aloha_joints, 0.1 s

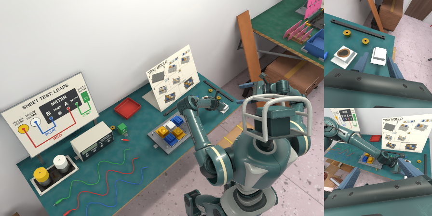R joints 73 49 -27 139 -91 84 34, 356 -96 372, 52 66 -54, 78 -63 -1, 110. L joints 106 1 -132 85 -129 5 69, 528 -141 87, 35 -69 -64, -89 -46 1, 53. Torso joints 400. Base. Camera -347 668 1362, 58 -26 -77, -36 -93 4
[1.852, 0.020, -2.308, 1.481, -2.260, 0.081, 1.204, 0.49, 1.282, 0.847, -0.465, 2.418, -1.596, 1.466, 0.591, 1.00, 0.400, 0.000, 0.000, 0.000]

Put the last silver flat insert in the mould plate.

[1.850, 0.026, -2.304, 1.486, -2.263, 0.084, 1.203, 0.49, 1.288, 0.842, -0.470, 2.419, -1.599, 1.470, 0.596, 1.00, 0.400, 0.002, -0.019, -0.001]
